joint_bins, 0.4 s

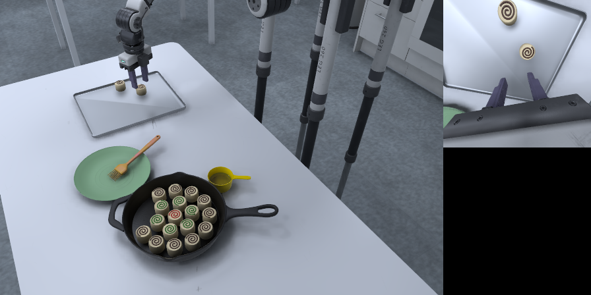R joints 86 106 -114 118 -85 61 -89, 596 -232 839, 0 1 -100, -90 -43 0, 43. Torso joints 666. Base. Camera 921 905 1590, -37 -63 -68, -87 50 0

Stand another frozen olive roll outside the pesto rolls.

137 121 119 115 124 123 107 100 128 128 128 128
